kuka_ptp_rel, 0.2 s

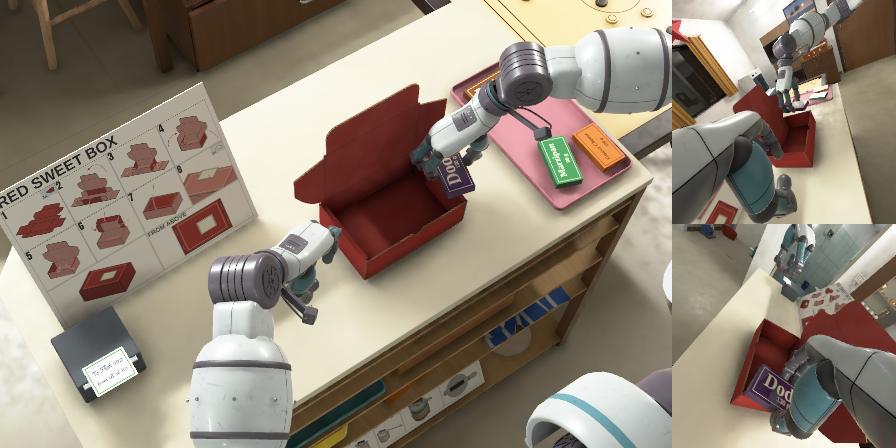R joints 96 47 -83 106 84 -53 -21, 693 -84 129, 10 -7 -99, 27 96 -4, 50, tips 21 23 153, 30 93 154, 6 94 154. L joints 47 60 -20 116 93 -67 -25, 606 260 190, 1 -19 -98, -50 85 -17, 16, tips 24 -33 133, 26 -84 136, 9 -54 93. Torso joints 487. Base. Camera -32 662 1627, 42 -29 -86, -55 -84 1

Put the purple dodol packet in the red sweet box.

R: PTP_REL {A1 0.13, A2 -3.86, A3 0.25, A4 -2.99, A5 4.36, A6 -2.28, A7 -8.40}
R: GRIP(34.9)
L: PTP_REL {A1 -0.05, A2 0.02, A3 0.02, A4 0.01, A5 0.02, A6 0.03, A7 -0.03}
